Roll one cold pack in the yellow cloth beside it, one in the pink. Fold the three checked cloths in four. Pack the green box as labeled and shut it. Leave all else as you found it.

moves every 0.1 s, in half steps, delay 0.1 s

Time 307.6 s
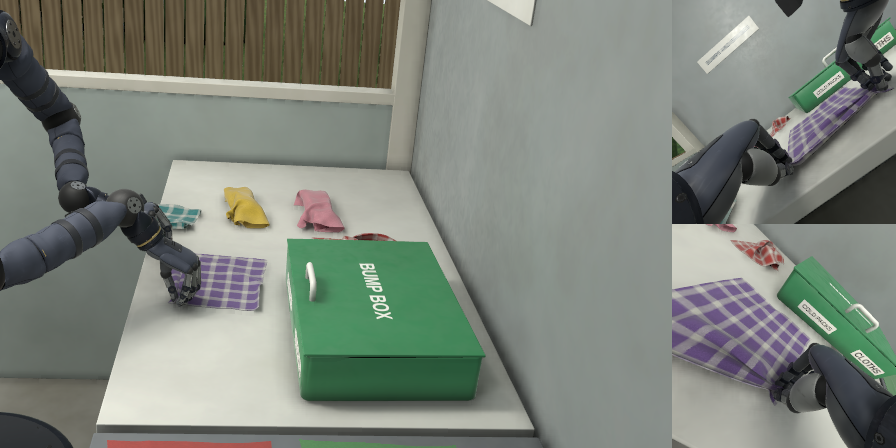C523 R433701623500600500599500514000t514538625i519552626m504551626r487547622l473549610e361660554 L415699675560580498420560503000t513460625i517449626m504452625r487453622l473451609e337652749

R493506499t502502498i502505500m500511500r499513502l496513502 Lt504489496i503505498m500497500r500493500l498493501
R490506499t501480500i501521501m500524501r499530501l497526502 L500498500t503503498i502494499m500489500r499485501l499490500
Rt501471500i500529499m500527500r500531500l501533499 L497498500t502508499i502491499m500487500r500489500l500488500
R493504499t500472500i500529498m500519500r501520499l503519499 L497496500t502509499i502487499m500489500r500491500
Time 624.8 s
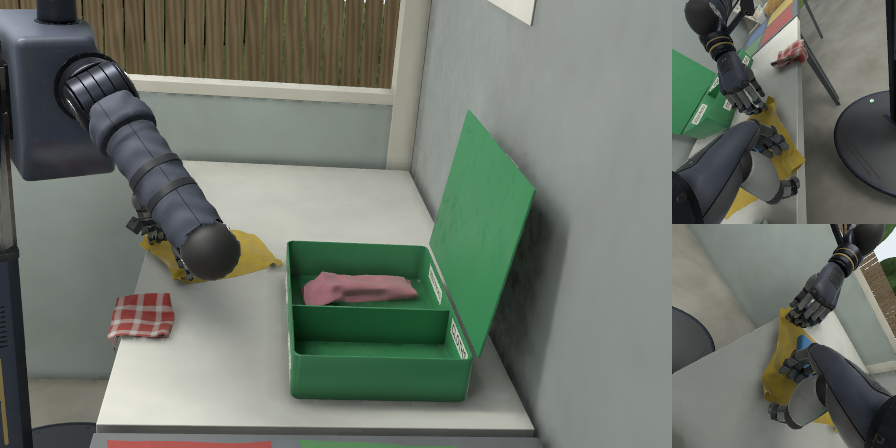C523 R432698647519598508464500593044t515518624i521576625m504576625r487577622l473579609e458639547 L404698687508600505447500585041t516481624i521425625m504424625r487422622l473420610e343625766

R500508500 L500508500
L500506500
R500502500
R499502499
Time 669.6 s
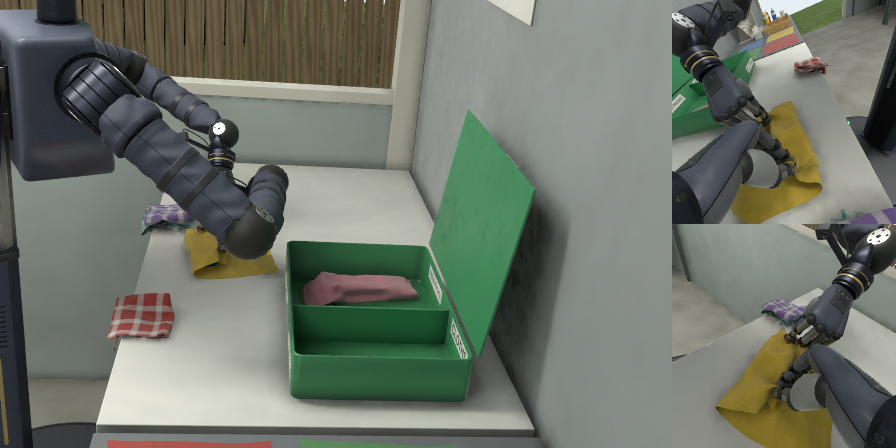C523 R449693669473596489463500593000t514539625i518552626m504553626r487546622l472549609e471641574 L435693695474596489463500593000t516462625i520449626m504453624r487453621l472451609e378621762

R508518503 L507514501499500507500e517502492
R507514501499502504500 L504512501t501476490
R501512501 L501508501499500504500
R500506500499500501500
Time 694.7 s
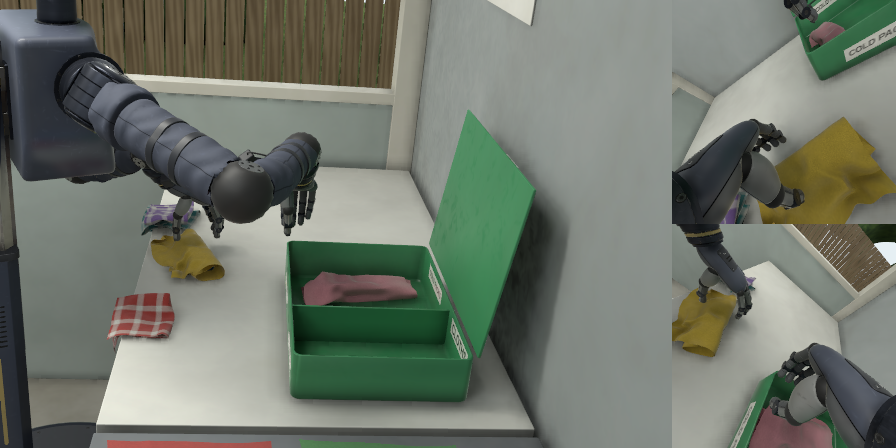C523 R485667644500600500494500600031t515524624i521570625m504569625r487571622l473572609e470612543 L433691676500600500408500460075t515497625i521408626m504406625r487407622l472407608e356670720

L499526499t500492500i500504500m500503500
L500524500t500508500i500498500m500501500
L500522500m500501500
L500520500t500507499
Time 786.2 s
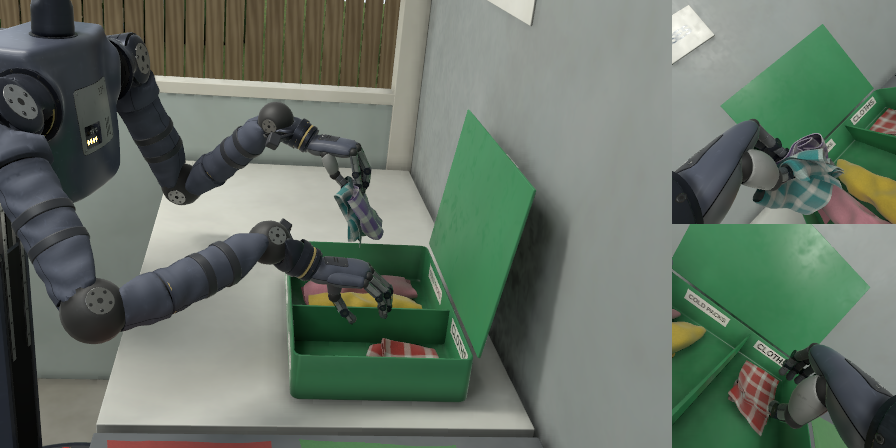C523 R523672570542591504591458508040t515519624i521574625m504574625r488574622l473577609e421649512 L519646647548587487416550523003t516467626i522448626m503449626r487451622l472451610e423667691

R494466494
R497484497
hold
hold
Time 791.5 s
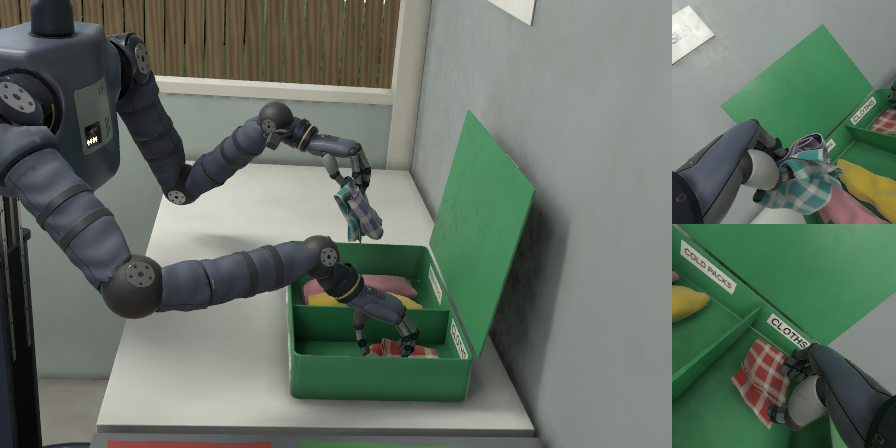C523 R533690567513599501599487509049t515515624i521578625m504579626r488579621l472581609e434643522 L519646647548587487416550523003t516467626i522448626m503449626r487451622l472451610e423667691

R506528500499500510500
R501522499
R500518500500500503500
R500516500
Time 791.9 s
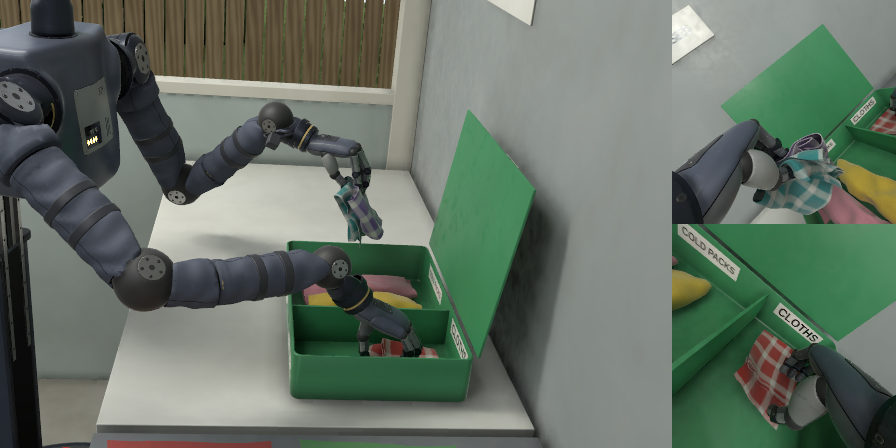C523 R535696567506600501599494509049t515515624i521578625m504579626r488579621l472581609e437642526 L519646647548587487416550522003t516467626i522448626m503449626r487451622l472451610e423667691

R500512500
R500510500
R500506500
hold
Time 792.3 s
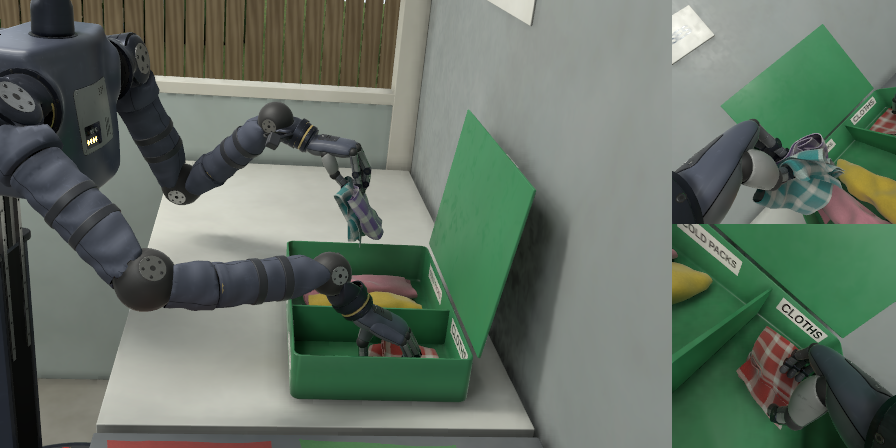C523 R535699567505600501599495509049t515515624i521578625m504579626r488579621l472581609e437643527 L519646647548587487416550523003t516467626i522448626m503449626r487451622l472451610e423667691

hold
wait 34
R500502500
R501504501
hold
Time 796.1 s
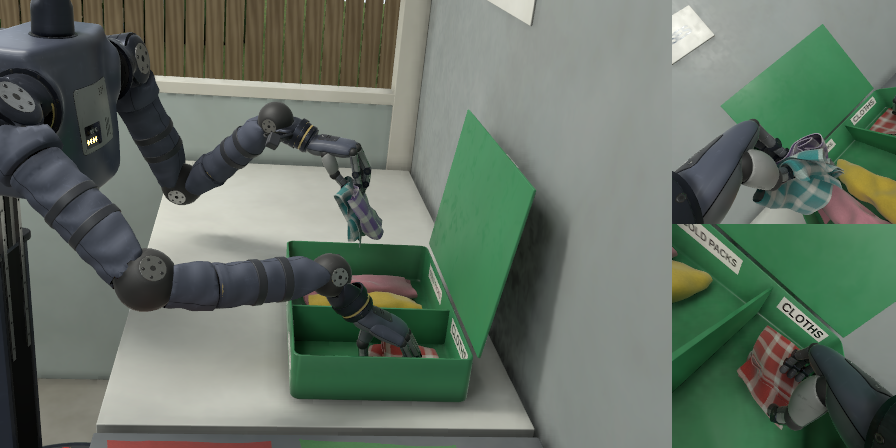C523 R535700567506600501599494509049t515515624i521578625m504579626r488579621l472581609e437643527 L519646647548587487416550523003t516467626i522448626m503449626r487451622l472451610e423667691

R503502500
hold
R500500500
hold
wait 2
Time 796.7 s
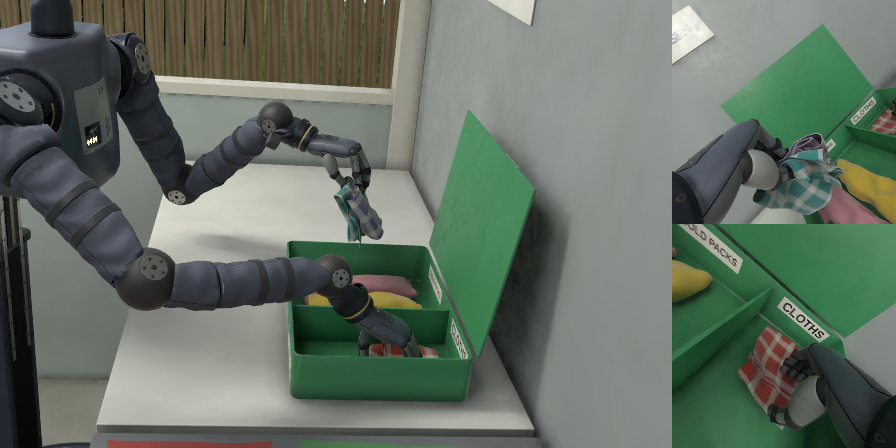C523 R535700567505600501599494509049t515515624i521578625m504579625r488579621l472581609e437643528 L519646647548587487416550523003t516467626i522448626m503449626r487451622l472451610e423667691

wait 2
R499500499t500502501i500499501m500498500r500498500l500499500
R496500499t500510500i500490500m500490500r500490500l500491500
R494500500t500504500i500498500m500499500r500494500l500494500
R494500500t501511498i500495499m500497499r500494500l500493500
R494500500t501517496i500492498m500495498r500495500l500495500
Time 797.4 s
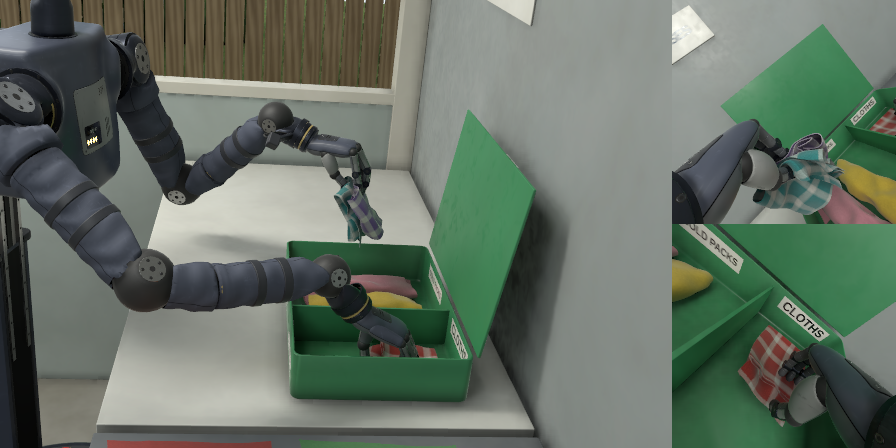C523 R534700567506600501599494509038t515521624i521573625m504574626r488572622l472575609e437643527 L519646647548587487416550523003t516467626i522448626m503449626r487451622l472451610e423667691

R493500499t501517496i500490498l500495500
R493500499
R493500499t500506499i500495500m500496500r500497500l500496500
R494500500t500504500i500496500m500496500r500496500l500496500
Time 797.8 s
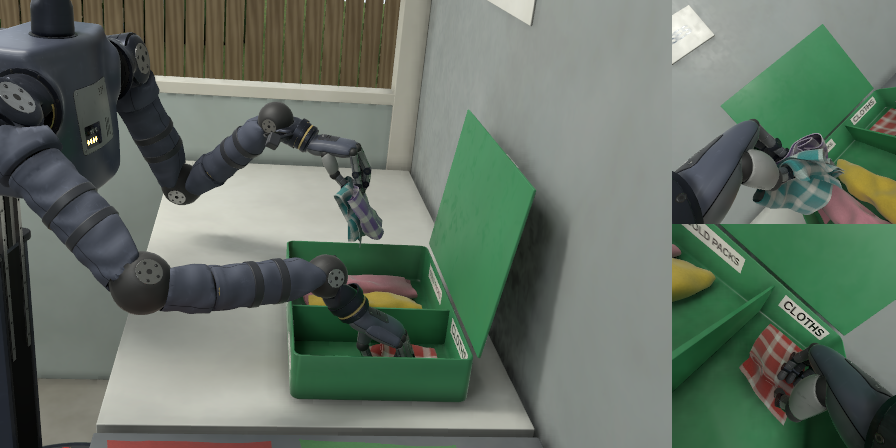C523 R533700567506600501599494509014t516538620i521564623m504568624r488567622l472570609e436644526 L519646647548587487416550523003t516467626i522448626m503449626r487451622l472451610e423667691

R494500500t499489504i500506502m500502502r500498500l500498500
R497500500i500504502m500500502
Rm500501501r500502500l500503500
R500500500m500499500r500502500
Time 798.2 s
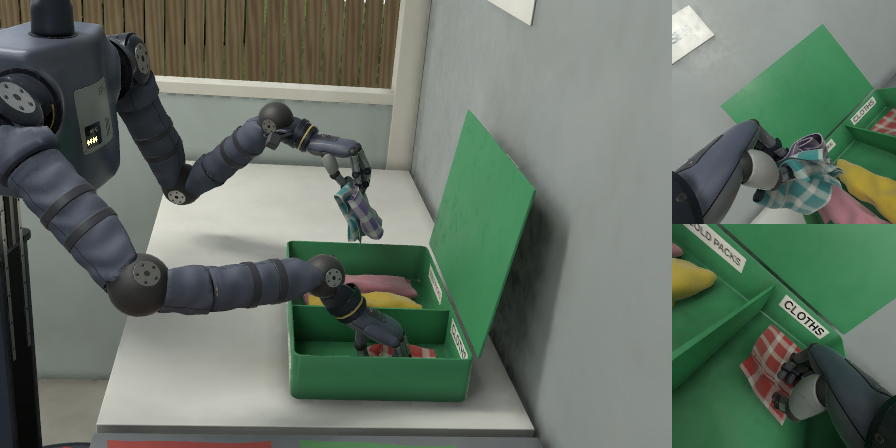C523 R532700567506600501599494509022t515530624i521566625m504567625r488565622l472567609e435644525 L519646647548587487416550523003t516467626i522448626m503449626r487451622l472451610e423667691

hold
hold
Ri500501500
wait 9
Ri500501499
hold
Ri500501500
Rm501500501
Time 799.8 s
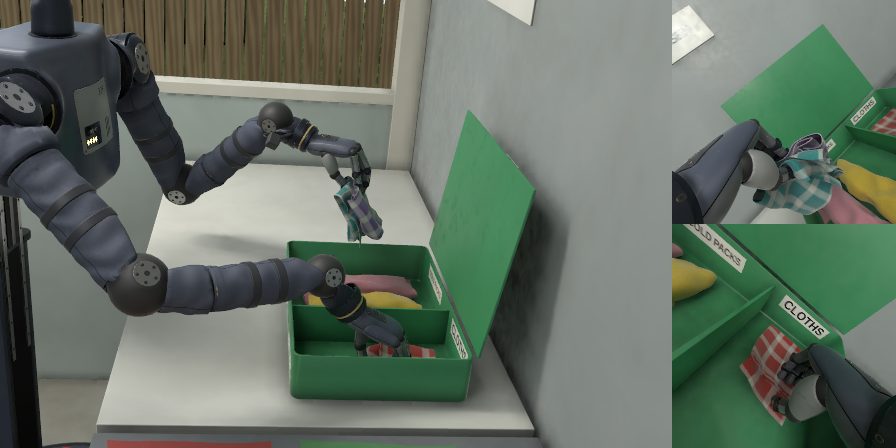C523 R532700567506600501599494509024t515527624i521567625m504567625r488567622l472569609e435644525 L519646647548587487416550523003t516467626i522448626m503449626r487451622l472451610e423667691

Ri500500501
Ri500499500
hold
hold
Rm499500500
hold
hold
hold
Rm500501499
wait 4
Rm500500501
hold
hold
hold
R503494500
R506488500
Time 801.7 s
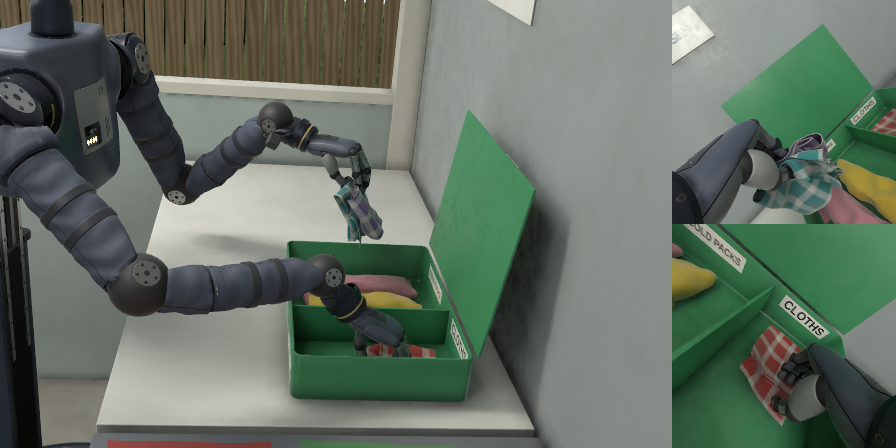C523 R532700567506600501599494509024t515527624i521566625m504567625r488567622l472569609e435644525 L519646647548587487416550523003t516467626i522448626m503449626r487451622l472451610e423667691

R503484500500500497500
R496486499
hold
R497496500
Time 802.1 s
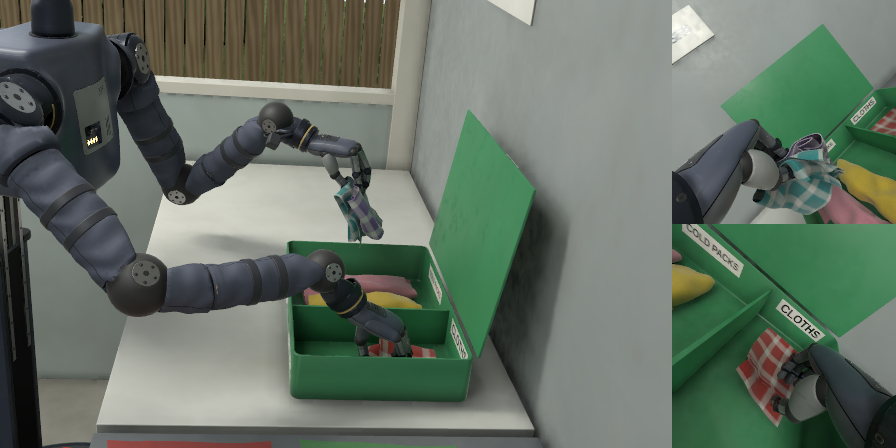C523 R532697567507600501599493509024t515527624i521566625m504567626r488567622l472569609e435644524 L519646647548587487416550523003t516467626i522448626m503449626r487451622l472451610e423667691

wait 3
R500500500
hold
Rt500499500i500501500r500501500
Rt500490500i500509500m500509500r500510500l500509500
R499498501t500488500i500512500m500512500r500512500l500512500
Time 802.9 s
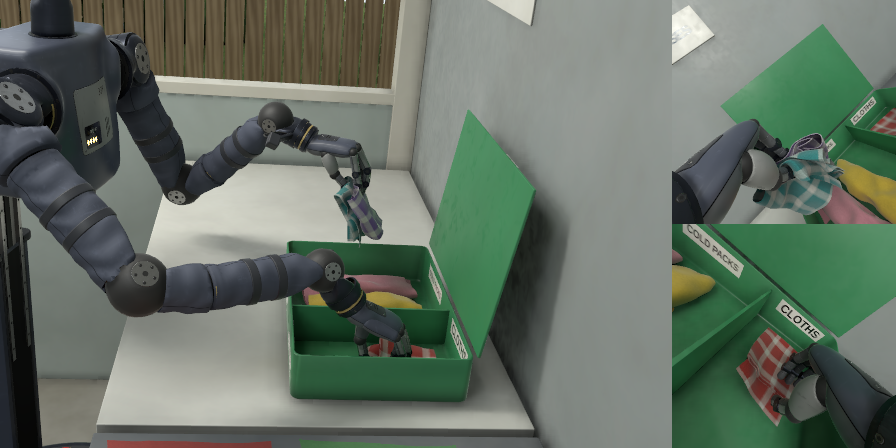C523 R532697567507600501599493509024t515527624i521566625m504567626r488567622l472569609e435644524 L519646647548587487416550523003t516467626i522448626m503449626r487451622l472451610e423667691

R497498500500500497500
Rr500505500
Rt500498500
hold
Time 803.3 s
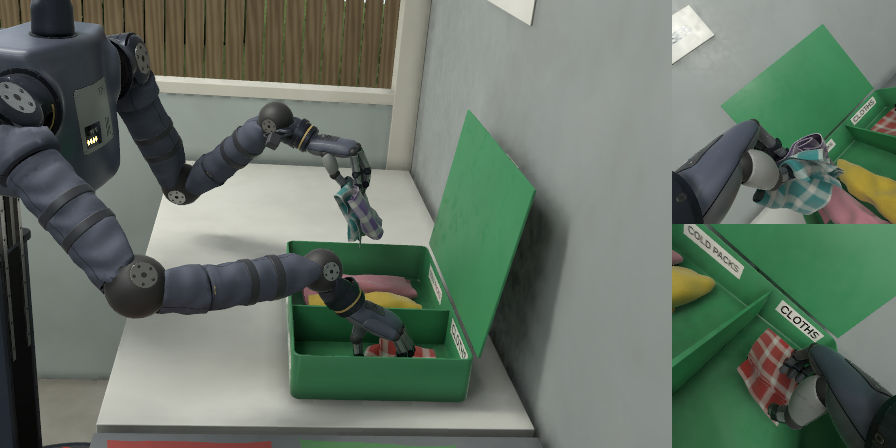C523 R532697567508600501599492509047t515516624i521578625m504578626r488579622l472581610e434644524 L519646647548587487416550523003t516467626i522448626m503449626r487451622l472451610e423667691

R500502500
R500504500
R500508500
R503510500
R503510500
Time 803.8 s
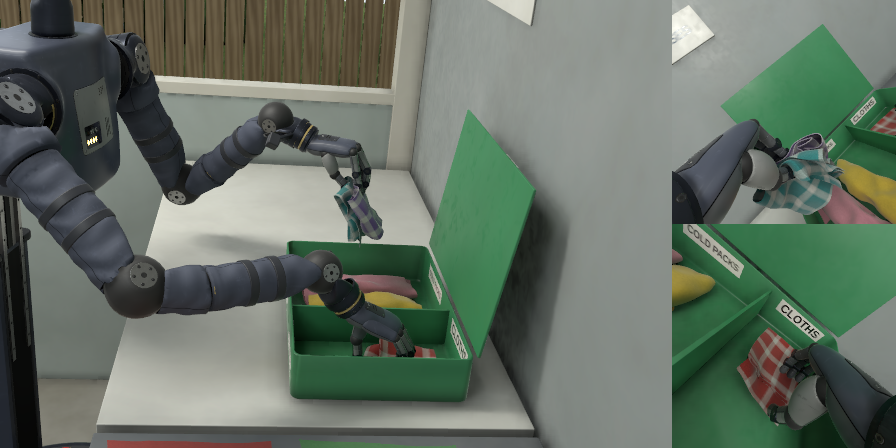C523 R532698567508600501599492509049t515515624i521578625m504579626r488579622l472581609e434645524 L519646647548587487416550523003t516467626i522448626m503449626r487451622l472451610e423667691

R501510501
R499512501
R499510501
hold
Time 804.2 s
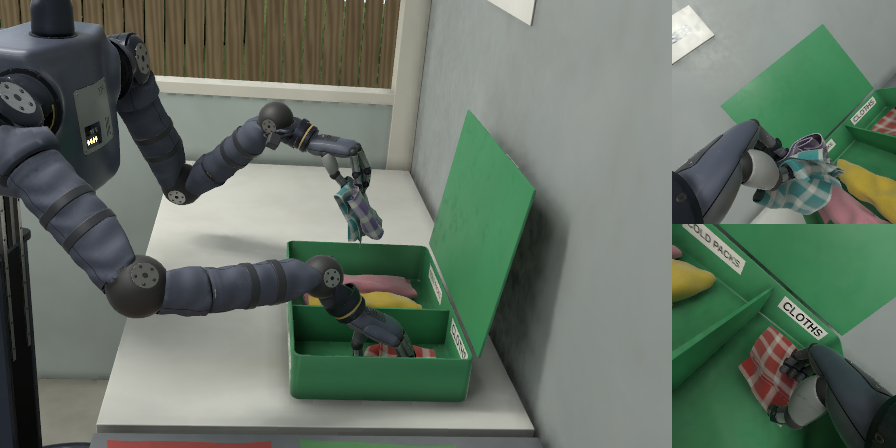C523 R532700567508600501599492509049t515515624i521578625m504579626r488579622l472581609e434645525 L519646647548587487416550523003t516467626i522448626m503449626r487451622l472451610e423667691

hold
R501508499
Rt501499500
hold
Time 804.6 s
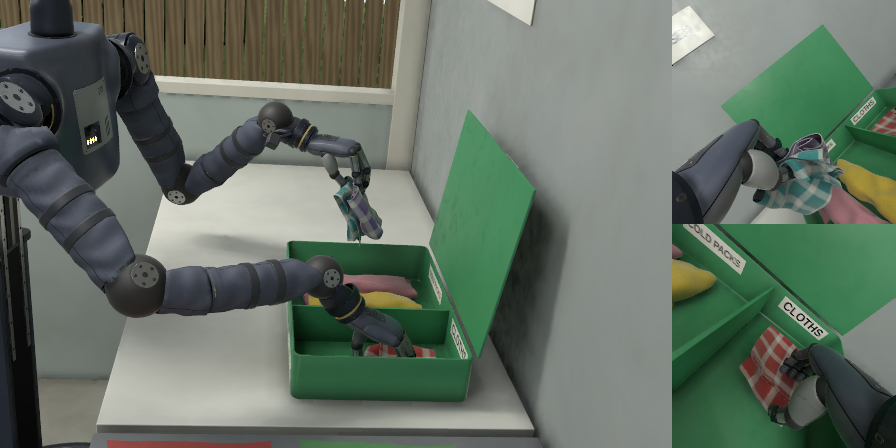C523 R533700567508600501599492509049t514515624i521578625m504579626r488579622l472581609e434645525 L519646647548587487416550523003t516467626i522448626m503449626r487451622l472451610e423667691

Rt502500500
hold
hold
hold
Rt502500501
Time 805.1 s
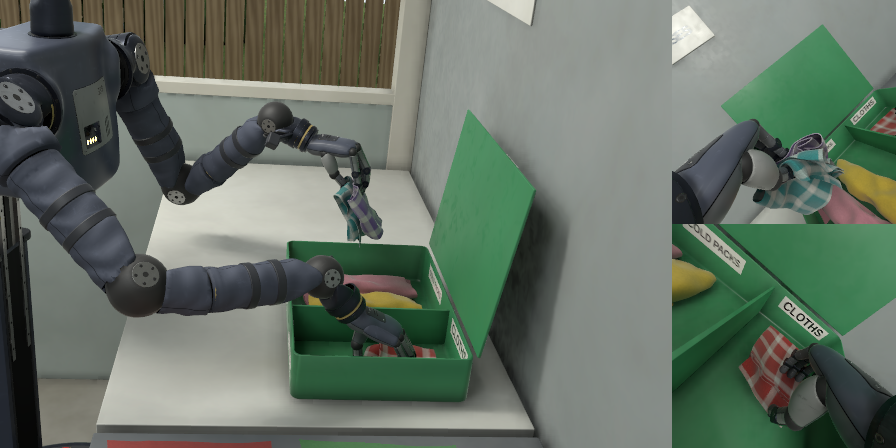C523 R533700567508600501599492509049t514514624i521578625m504579626r488579622l472581609e434645526 L519646647548587487416550523003t516467626i522448626m503449626r487451622l472451610e423667691

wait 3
R499508499
Rt503501500
hold
hold
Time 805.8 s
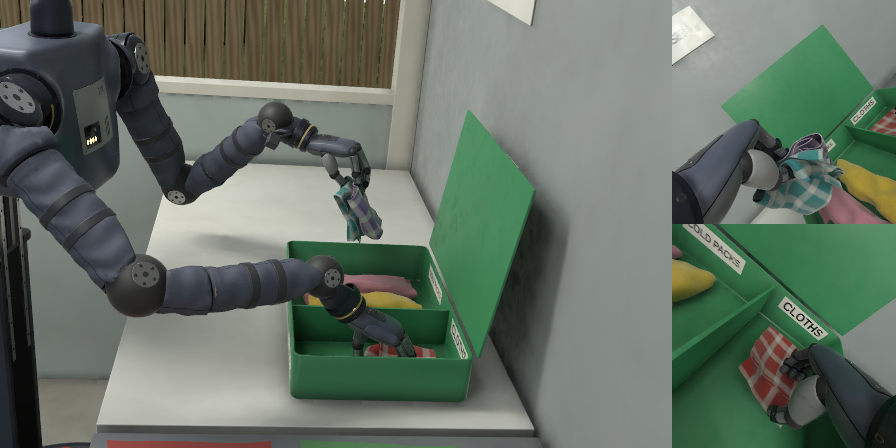C523 R533700567508600501599492509049t515515624i521578625m504579626r488579622l472581609e434645525 L519646647548587487416550523003t516467626i522448626m503449626r487451622l472451610e423667691

hold
Rt502500500
hold
hold
hold
hold
hold
Rt501500500
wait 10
Rt501499500
hold
R500508500500500503500
R500508500500500506500
R500508500499500507500
R500506500499502507500
